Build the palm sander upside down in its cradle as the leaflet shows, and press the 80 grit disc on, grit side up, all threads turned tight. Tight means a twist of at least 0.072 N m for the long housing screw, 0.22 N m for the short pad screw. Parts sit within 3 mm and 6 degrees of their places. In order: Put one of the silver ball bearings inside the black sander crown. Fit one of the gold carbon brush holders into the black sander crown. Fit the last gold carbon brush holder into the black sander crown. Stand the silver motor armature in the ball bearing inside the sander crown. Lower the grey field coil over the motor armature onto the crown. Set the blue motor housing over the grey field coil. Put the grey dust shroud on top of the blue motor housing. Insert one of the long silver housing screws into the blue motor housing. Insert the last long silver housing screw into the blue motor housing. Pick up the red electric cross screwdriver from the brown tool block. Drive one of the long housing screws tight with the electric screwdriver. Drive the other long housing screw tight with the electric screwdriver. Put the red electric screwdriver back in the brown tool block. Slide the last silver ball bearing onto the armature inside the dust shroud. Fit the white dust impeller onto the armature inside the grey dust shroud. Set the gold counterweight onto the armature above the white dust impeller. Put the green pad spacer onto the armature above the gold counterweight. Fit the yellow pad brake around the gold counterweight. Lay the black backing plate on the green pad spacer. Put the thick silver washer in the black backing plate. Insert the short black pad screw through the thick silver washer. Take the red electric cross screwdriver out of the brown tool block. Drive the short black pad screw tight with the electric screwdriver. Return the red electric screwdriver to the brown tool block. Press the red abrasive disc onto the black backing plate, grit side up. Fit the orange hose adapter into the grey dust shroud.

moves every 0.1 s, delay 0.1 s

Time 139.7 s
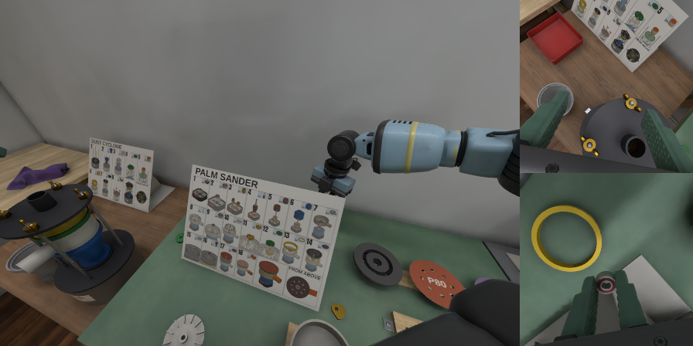C537 R548611353490599492566500425020e609536304 L346549331483582554596501529078e367525229 E484536

B478479475
B483484481
B489489487
B495495494
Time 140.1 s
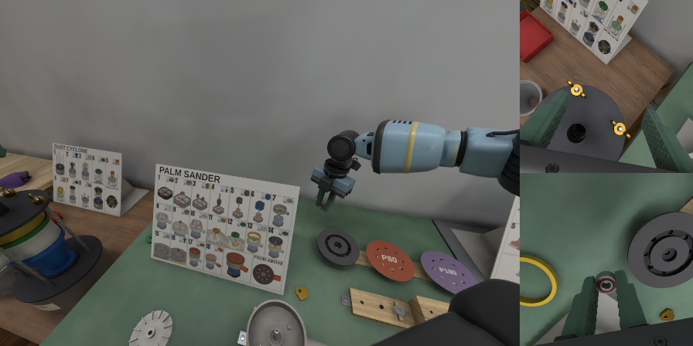C537 R548611354490599492566500425020e607536306 L346549331483582554596501529078e366525228 E484536

hold
hold
hold
hold
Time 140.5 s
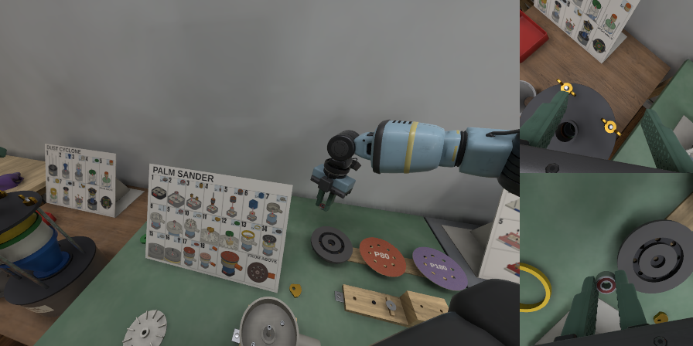C537 R548611353491599492566500425020e607536306 L347550331483582554596500529078e366525228 E484536

hold
hold
hold
hold
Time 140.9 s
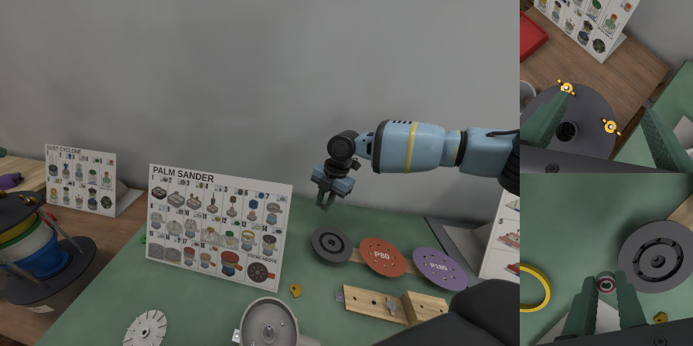C537 R548611353491599492566500425020e606536306 L347549331483582555596500529078e365525228 E484536

hold
R500485499500498500500
R498470497500494500500
R494459490500488500500
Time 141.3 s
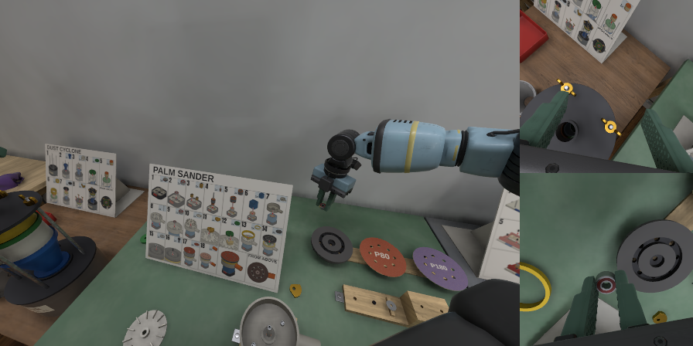C537 R548607353491599492567500426020e607534305 L347549331483582554596500529078e365525228 E484536

R491457482500482500500e502483495
R485462473500478500500e500482496
R479473464499476499500e498486497
R474484456499472499500e496491500
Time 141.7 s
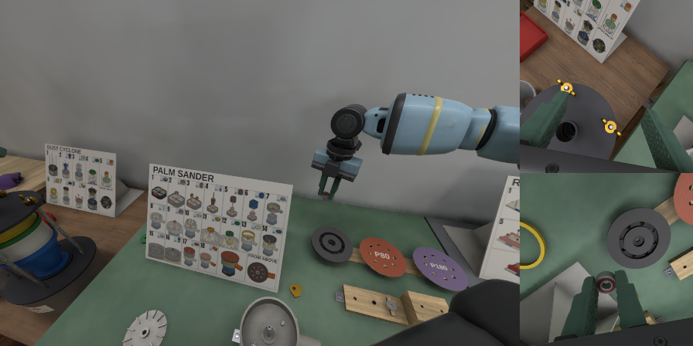C537 R542590344493599490586501448020e607527303 L347549331483582555596500529078e365525228 E484536

R470494450499468500500e493494503
R469500448499466500500e489495506
R469501447499465500500e481492509
R469502447499465500500e477492511
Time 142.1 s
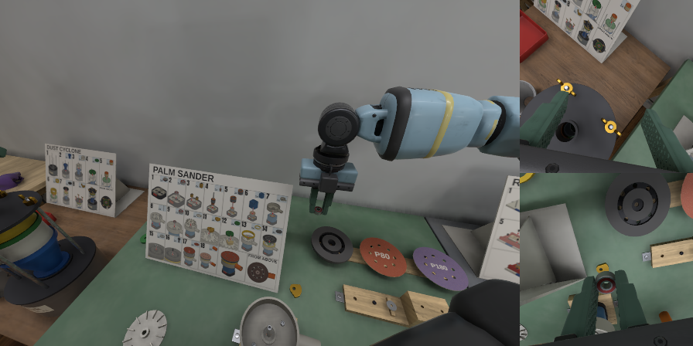C537 R530587321500599488600500495020e602524305 L347549331483582554596500529078e366525228 E484536

R468502447499465500500e470491513
R468503447499466500500e464491514
R468502448499468500500e459491514
R469506449499471500500e453492513
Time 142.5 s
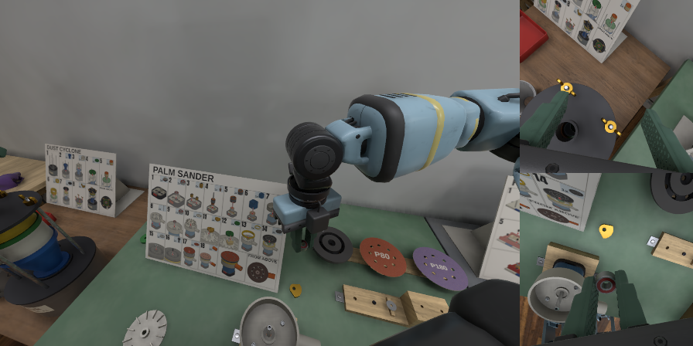C537 R516588298506599489589500546020e586520311 L347549331483582554596500529078e366525228 E484536

R470511451499474500500
R475520458499479500500
R480527467500484501500
R488530481500492501500
